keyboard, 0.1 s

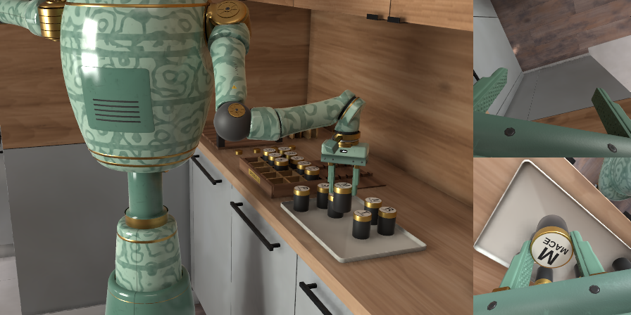R 276 522 1404, 1 100 -1, -94 1 34, 47. L -530 311 2082, 0 100 0, -98 0 20, 110. Base. Camera 674, 0 30 95, 100 -1 0

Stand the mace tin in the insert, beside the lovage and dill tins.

R> a6 f1 w22 x6
